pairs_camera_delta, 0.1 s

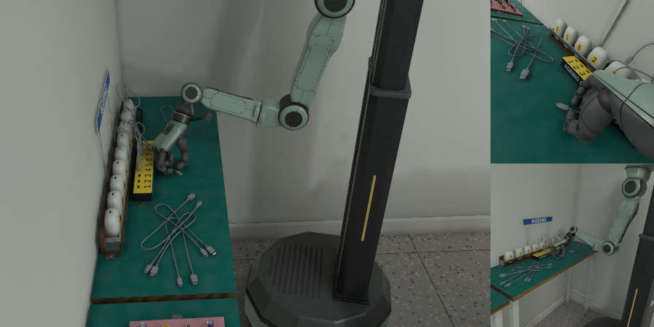R -233 27 1938, 13 92 38, -78 33 -53, 5, tips 22 39 129, 24 73 131, 8 53 90, -14 48 80. Base. Camera 1114, 4 -83 -56

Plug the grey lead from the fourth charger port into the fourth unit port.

position x=+0 y=+1 z=+0 rotation rx=+0.0 ry=+0.0 rz=+0.1 thumb thumb_x=+0 thumb_y=+0 thumb_z=+0 index index_x=+0 index_y=-1 index_z=+0 middle middle_x=+0 middle_y=+0 middle_z=+0 ring ring_x=+0 ring_y=+0 ring_z=-1 | base forward=+0 left=+0 turn_left=+0.0
